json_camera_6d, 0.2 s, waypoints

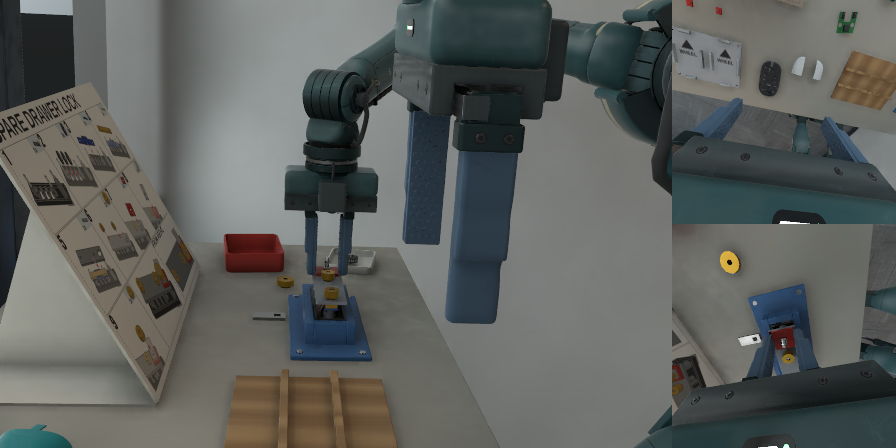R -11 50 982, -5 97 25, 100 3 8, 28. L 53 14 387, -5 97 25, -7 -25 97, 110. Base. Camera 360, 5 -97 -25
{"right": {"position": [-0.011, 0.050, 0.982], "rotation": [-0.069, -0.250, 0.966, 0.997, 0.027, 0.078], "gripper": 0.028}, "left": {"position": [0.053, 0.014, 0.387], "rotation": [-0.997, -0.030, -0.077, -0.067, -0.252, 0.966], "gripper": 0.110}, "base": [0.000, 0.000, 0.000]}

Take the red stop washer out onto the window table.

{"right": {"position": [-0.011, 0.049, 0.982], "rotation": [-0.069, -0.250, 0.966, 0.997, 0.026, 0.078], "gripper": 0.023}, "left": {"position": [0.053, 0.014, 0.387], "rotation": [-0.997, -0.030, -0.077, -0.067, -0.252, 0.966], "gripper": 0.110}, "base": [0.000, 0.000, 0.000]}
